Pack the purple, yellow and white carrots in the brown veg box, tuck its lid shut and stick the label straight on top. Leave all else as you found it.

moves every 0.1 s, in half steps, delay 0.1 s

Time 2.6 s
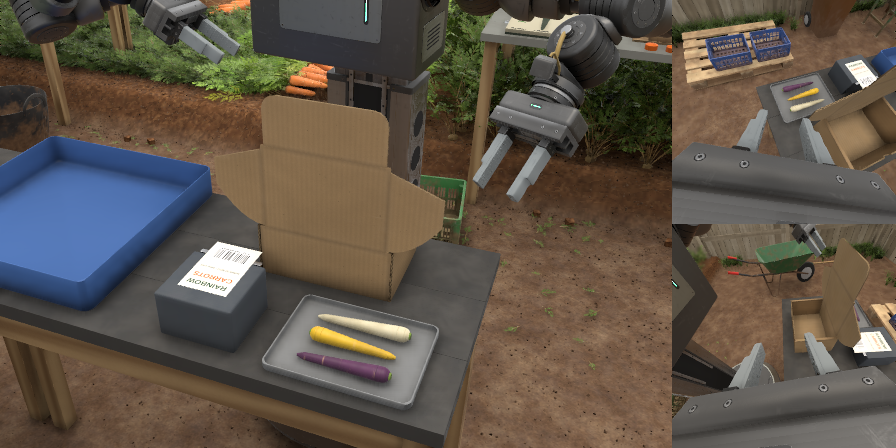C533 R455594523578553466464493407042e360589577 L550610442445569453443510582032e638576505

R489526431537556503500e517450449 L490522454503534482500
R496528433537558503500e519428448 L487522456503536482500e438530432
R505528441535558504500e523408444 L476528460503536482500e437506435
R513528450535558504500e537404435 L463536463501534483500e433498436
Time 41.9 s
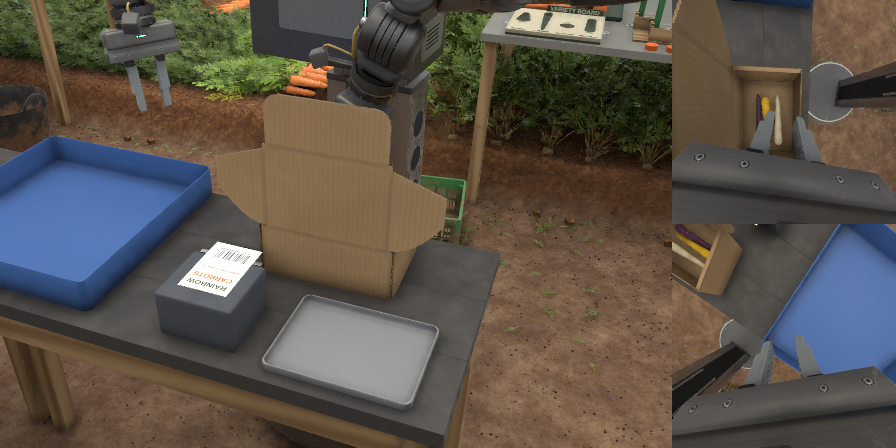C533 R423611517513598485416503446030e372530571 L500617490468592522557501582027e584542471

R500472500499444511500 L498478501500510506500
R500478500499456508500
R498486501501472504500
R498494501
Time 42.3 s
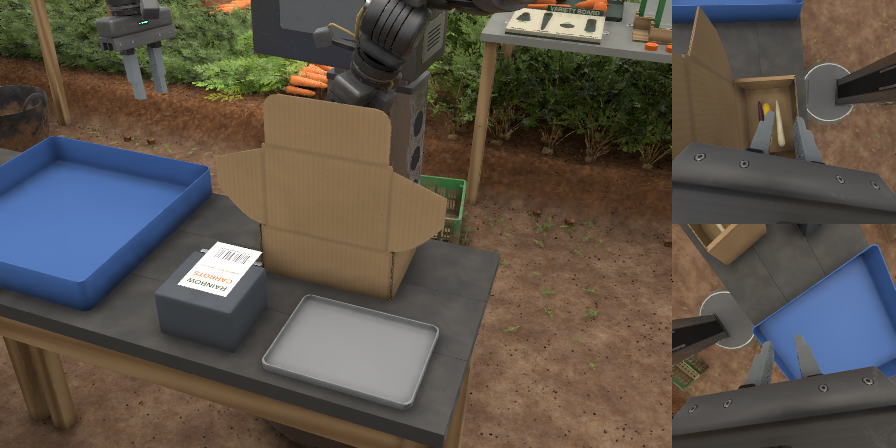C533 R423606517511599488437498423030e374526571 L500614490466591523560502580027e585541472

R500500500501496502500
L502500499
hold
hold
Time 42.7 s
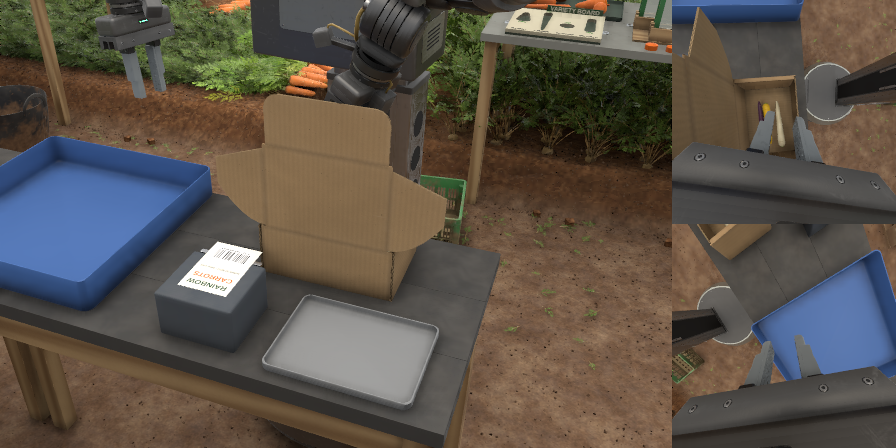C533 R423606517511599489438498421030e375526570 L500614490466591523560502580027e585542472

hold
B498500504
B492500517
R501498502 B483499535
R507496502 L505498503 B475499551
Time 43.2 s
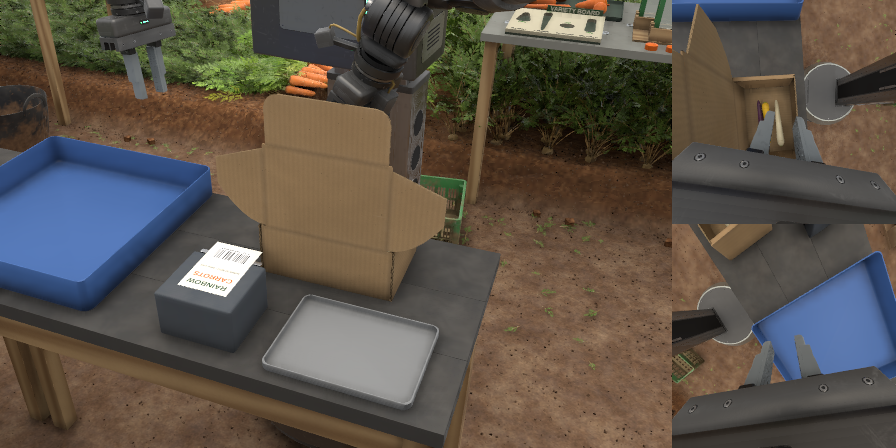C533 R425607516512599490440499420030e378526567 L503615491466591522558502581027e593541479

L510496505 B470498561
L507498505 B467498566
B468498565
B471499556
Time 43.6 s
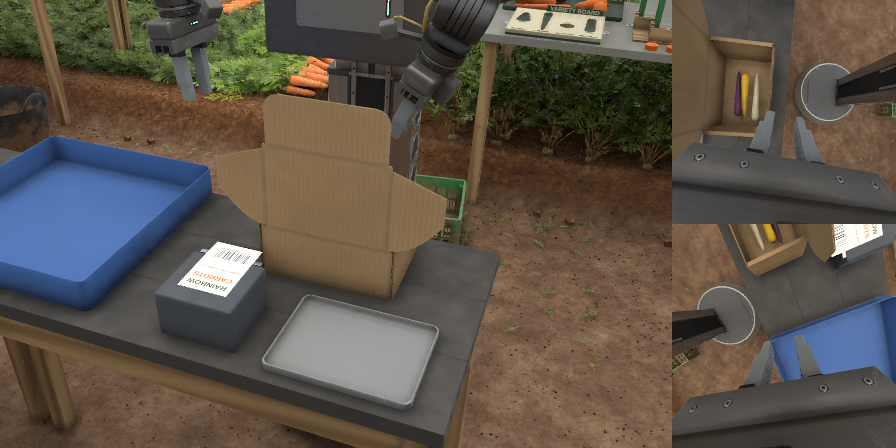C533 R449606515513599492456498410030e392526555 L530614505462591515542502591027e620542509

B477499545
L496500498 B485499530
hold
R495502497 L496502495
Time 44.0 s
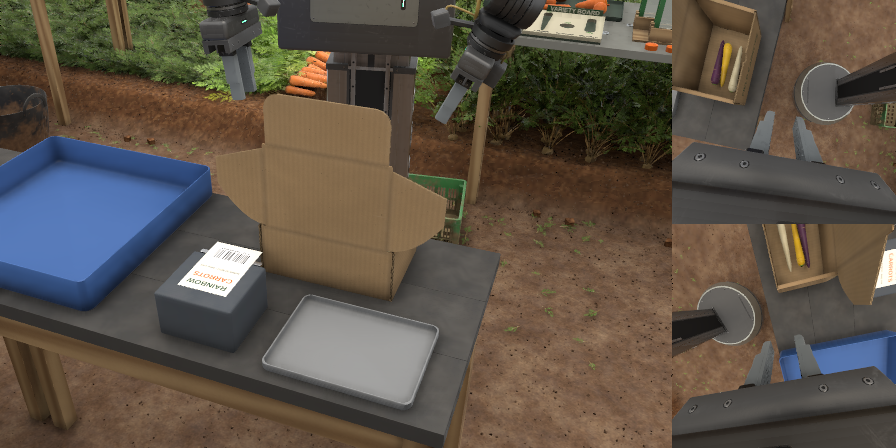C533 R463606516514599493467498406030e400526550 L545614516461591510531503595027e631542526

hold
hold
hold
L503498503
